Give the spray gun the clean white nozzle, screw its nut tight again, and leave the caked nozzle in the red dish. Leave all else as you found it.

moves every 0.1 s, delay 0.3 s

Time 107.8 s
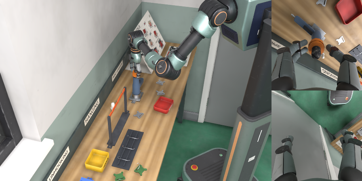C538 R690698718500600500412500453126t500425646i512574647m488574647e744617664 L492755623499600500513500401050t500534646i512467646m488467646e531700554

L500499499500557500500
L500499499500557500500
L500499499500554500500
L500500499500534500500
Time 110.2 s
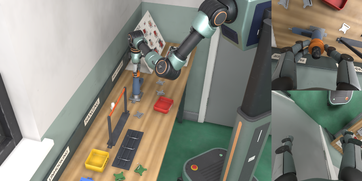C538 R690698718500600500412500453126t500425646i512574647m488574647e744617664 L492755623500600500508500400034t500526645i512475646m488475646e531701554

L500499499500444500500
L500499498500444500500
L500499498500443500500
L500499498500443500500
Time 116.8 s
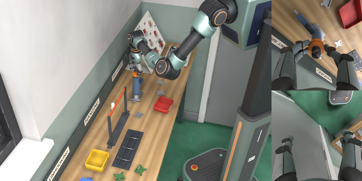C538 R690698718500600500412500453126t500425646i512574647m488574647e744617664 L492755623500600500564500424034t500526645i512475646m488475646e531700554

L500499498500444500500
L500498498500444500500
L500498498500444500500
L500498497500445500500
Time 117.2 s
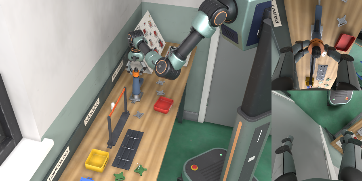C538 R690698718500600500412500453126t500425646i512574647m488574647e744617664 L492755624500600500600500495034t500526645i512475646m488475646e531700554

L500497497500444500500
L501497497500443500500
L501497497500443500500
L501496497500444500500
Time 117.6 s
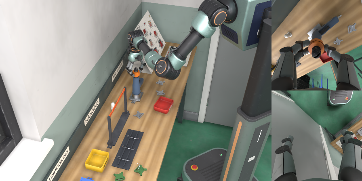C538 R690698719500600500412500453126t500425646i512574647m488574647e745617664 L492754624500600500573500568034t500526645i512475646m488475646e531700553

L501498498500447500500
L501499498500467500500
L501499498500486500500
hold
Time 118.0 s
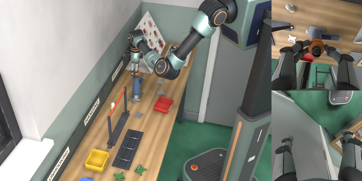C538 R690698718500600500412500453126t500425646i512574647m488574647e744617664 L492754623499600500500500600034t500527645i512475646m488475646e530700553

hold
L501496498
L501491498
L501484498
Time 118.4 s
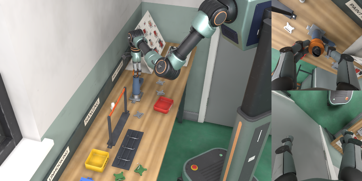C538 R690698718500600500412500453126t500425646i512574647m488574647e744617664 L492753624499600500479499598034t500527645i512475646m488475646e530700553

L501478498500501499500
L501475497499503499500
L502478494499506500500
L506489488499509500500
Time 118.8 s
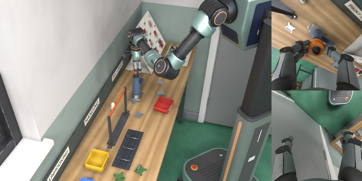C538 R690698718500600500412500453126t500425646i512574647m488574647e744617664 L492749623499600500479500598034t500526645i512475646m488475646e528698552

L511502480498512499500
L516518470498513499500
L520534460497512499500
L520540458499508499500
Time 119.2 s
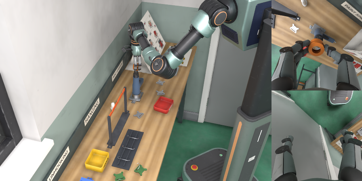C538 R690698718500600500412500453126t500425646i512574647m488574647e744617664 L494742620499600499489501599034t500526645i512475646m488475646e525695547

L518542458500504499500
L518544457
L517544456500499500500
L516541457501496500500
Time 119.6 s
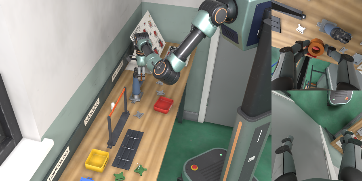C538 R690698718500600500412500453126t500425646i512574647m488574647e744617664 L502756605500600496504504600034t500526645i512475646m488475646e529692530

L516542456502494500500
L514542459502493500500
L512540466502493500500
L508535476502494501500
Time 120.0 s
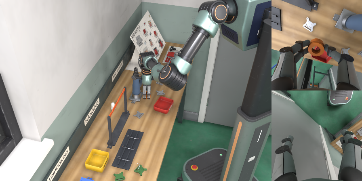C538 R690698718500600500412500453126t500425646i512574647m488574647e744617664 L509774587501600497501503600034t500526645i512475646m488475646e536688517

L505529485501496501500
L503520493
L501511498
L500505500
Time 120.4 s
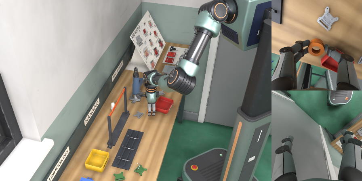C538 R690698718500600500412500453126t500425646i512574647m488574647e744617664 L513791574500600500492500600034t500526645i512475646m488475646e544691515

hold
L500500499
hold
hold
